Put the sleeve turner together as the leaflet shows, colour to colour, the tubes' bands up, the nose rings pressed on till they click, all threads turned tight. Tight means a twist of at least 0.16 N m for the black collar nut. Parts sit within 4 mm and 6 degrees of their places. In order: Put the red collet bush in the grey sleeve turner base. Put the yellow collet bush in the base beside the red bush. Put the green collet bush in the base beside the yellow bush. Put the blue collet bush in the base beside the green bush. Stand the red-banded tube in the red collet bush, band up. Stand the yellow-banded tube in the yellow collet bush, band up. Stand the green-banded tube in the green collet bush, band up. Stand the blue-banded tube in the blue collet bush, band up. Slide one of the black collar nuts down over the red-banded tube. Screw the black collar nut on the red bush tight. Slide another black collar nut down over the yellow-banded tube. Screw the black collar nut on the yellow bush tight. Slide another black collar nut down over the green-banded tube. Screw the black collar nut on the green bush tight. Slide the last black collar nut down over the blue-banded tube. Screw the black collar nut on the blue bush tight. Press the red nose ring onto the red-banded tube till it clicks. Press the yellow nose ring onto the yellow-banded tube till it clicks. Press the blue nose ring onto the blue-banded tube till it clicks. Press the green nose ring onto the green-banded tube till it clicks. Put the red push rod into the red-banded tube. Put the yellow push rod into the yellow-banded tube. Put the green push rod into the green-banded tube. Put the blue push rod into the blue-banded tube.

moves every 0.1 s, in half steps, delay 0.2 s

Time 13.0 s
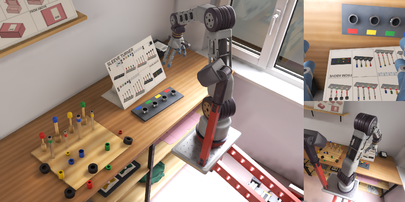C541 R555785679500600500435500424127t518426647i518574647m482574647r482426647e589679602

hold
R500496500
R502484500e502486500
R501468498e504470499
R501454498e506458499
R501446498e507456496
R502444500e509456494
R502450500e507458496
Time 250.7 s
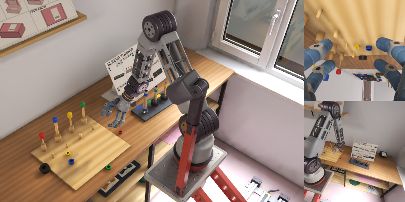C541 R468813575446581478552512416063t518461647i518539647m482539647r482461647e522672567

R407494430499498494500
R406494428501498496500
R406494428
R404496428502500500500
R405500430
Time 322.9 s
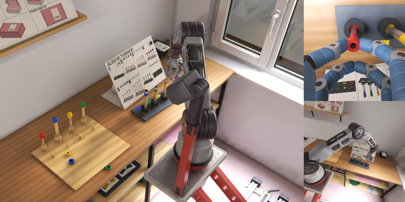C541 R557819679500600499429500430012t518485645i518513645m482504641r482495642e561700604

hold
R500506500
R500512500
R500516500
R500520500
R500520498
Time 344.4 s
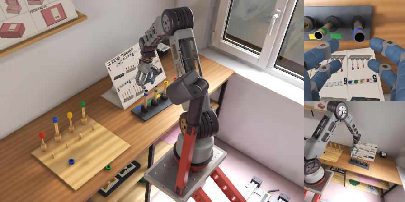C541 R514800635500600501429501429043t519471647i518530647m482529647r482471647e539669573

R421512418
R422514416
R421514418
R421514418
R421516418498500500500
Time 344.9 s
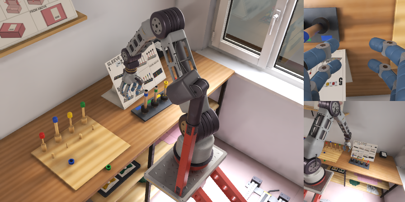C541 R491803612501600501429501430043t519471647i518530647m482529647r482471647e526667562

R422516418
R421516418
R421514418
R421516418
R422516418
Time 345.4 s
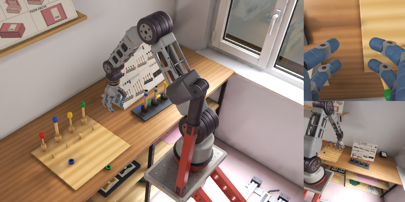C541 R473806594501600501429501430043t519471647i518530647m482529647r482471647e516668555

R421520418
R421520418
R422524418
R423526420
R423532422
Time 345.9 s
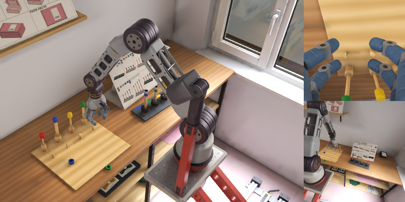C541 R453811573501600500429501430043t519471647i518530647m482529647r482471647e503673545

R423536422
R426544423
R429552427
R439560436
R450564448
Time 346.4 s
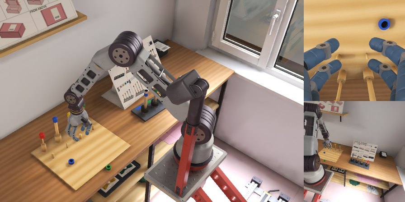C541 R434819553501600500429501430043t519471647i518530647m482529647r482471647e489682534

R467560465
R478554478
R489540490
R497528495
R498514499
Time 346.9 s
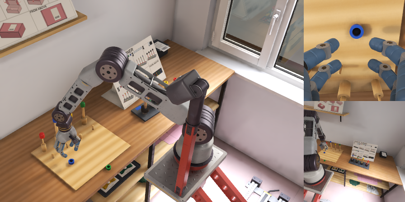C541 R422834542501600500429501430043t519471647i518530647m482529647r482471647e478695529

R500506500
hold
hold
hold
R502516500
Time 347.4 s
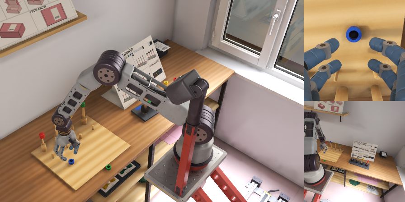C541 R422838541500600500429500430043t519471647i518530647m482529647r482471647e476698529

R504532499
R502546500
R500544498t500502500i500498500m500498500r500502500
R500536498
R502522500t500507499i500490498m500490498r500510498
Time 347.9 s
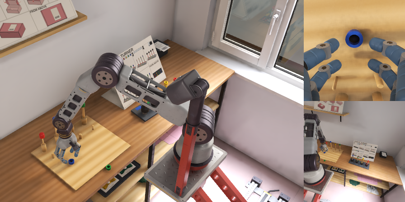C541 R422844541500600500429500430043t519471647i518530647m482529647r482471647e474702529

R500510500t500502500i500498500m500498500r500502500
R500504500t500505499i500493499m500493499r500507499
Rt500498501i500502501m500503501r500497501
Rt500502501i500498501m500499501r500502501
Rt500504501i500497501m500497501r500503501
Ri500496500
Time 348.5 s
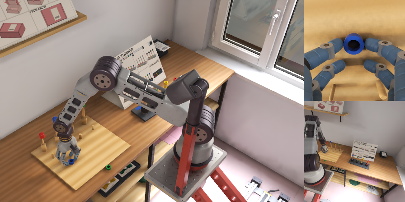C541 R422848541500600500429500430030t519477646i518522646m482522646r482478646e472706529

Rt500506500i500495500m500495500r500505500
Rt500501500i500499500m500495500r500506500
Rt500504499i500496499m500496499r500504499
Rt500510496i500487495m500489495r500511495
Rt500516494i500478492m500482492r500518492
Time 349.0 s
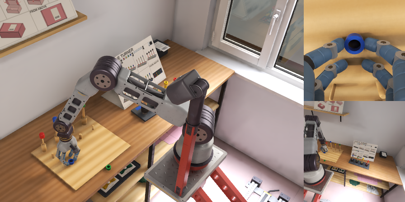C541 R422848541500600500429500430026t519480647i518521647m482517647r482483647e472706529

R500498500t500517493i500476490m500482492r500518491
R500490500t500518493i500476490r500513494
R500476500m500490496r500510496
R500464500
R500464500i500476490
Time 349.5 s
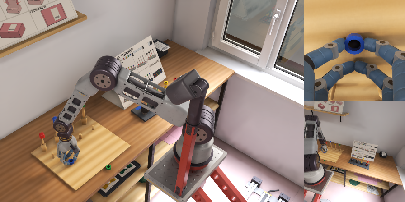C541 R422848541500600500429500430022t519482647i518519646m482506642r482494642e472705529

R500474500
R500484500
hold
hold
hold
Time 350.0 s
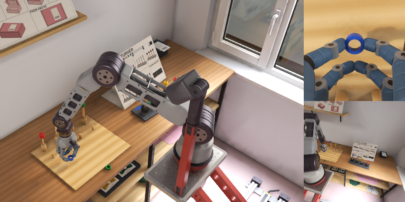C541 R422841541500600500429500430021t519482647i518519646m482506642r482494642e475700529

R512490514t499525488i500466482m500480488r500520488
R524478529t499530484i500459476m500474483r500526482
R540466548t500531483i500458475m500473482r500527481
R554464561r500527482
R567460572t500530484i500457475
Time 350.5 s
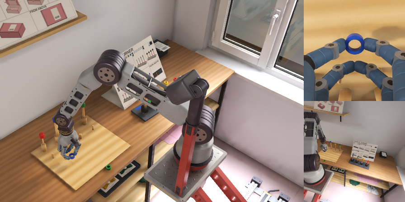C541 R425838543500600500429500430021t518483646i518519646m482505642r482495642e477697530

R571460580
R573458581500500500500
R573458581
R573456581
R572458583
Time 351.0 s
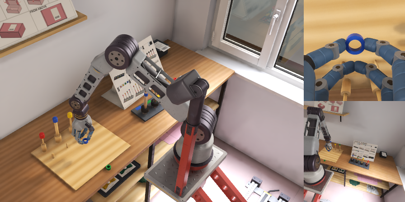C541 R441828561500600500429500430020t518483646i518519646m482505642r482495642e488686541

R571458582
R571458582
R573456581
R574456583
R573458581
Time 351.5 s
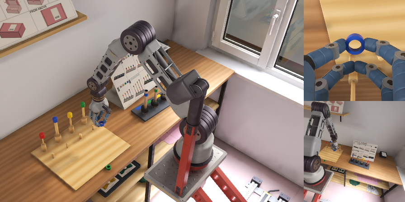C541 R459818582499600500429500430020t518483646i518519646m482505642r482495642e503676552

R571458582
R571458582
R571458582
R573462581
R574464583
